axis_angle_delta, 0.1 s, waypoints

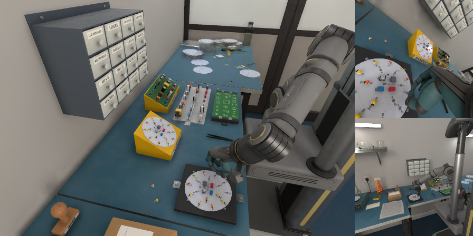R 293 313 30, 0 0 -100, 77 -64 0, 0, tips 15 29 91, 16 45 92, 6 36 59. Base. Camera 325 704 488, 18 -80 -58, -97 -22 1

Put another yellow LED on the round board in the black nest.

position: 0.1 -0.3 -0.5; rotation: -0.07 0.02 -1.00 0.2; gripper: 0.0; thumb: 0.0 0.2 -0.1; index: 0.0 -0.4 -0.2; middle: 0.0 0.0 0.1
base: 0.0 -0.1 0.0
